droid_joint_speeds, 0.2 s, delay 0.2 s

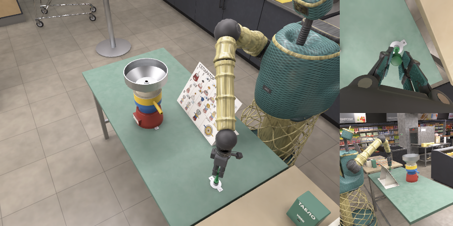R joints 126 -12 43 81 -35 -55 110, 727 245 123, 0 0 -100, 79 61 0, 24. Torso joints 542. Base. Camera 1279 710 1192, -37 -60 -71, -86 52 0

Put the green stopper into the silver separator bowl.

[0.20, 0.16, 0.15, -0.02, 0.04, -0.29, -0.06, 0.91, -0.004, 0.000, 0.000, 0.00]
